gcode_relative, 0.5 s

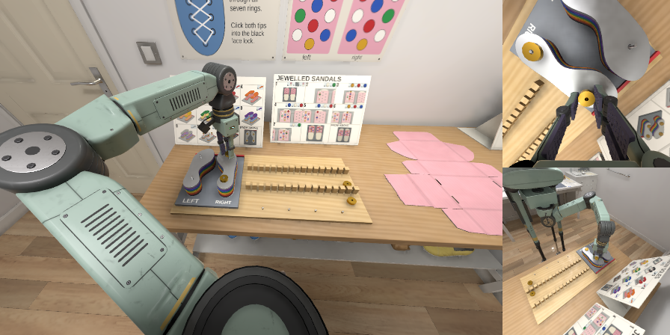R 707 111 106, 0 0 -100, 76 65 0, 25. Base. Head 3 45. Camera 237 4 497, 71 4 -71, 5 -100 0

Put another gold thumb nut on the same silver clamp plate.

G91 G1 X-0.1 Y-0.2 Z-10.2 A0.0 B0.1 C0.5 S0.4
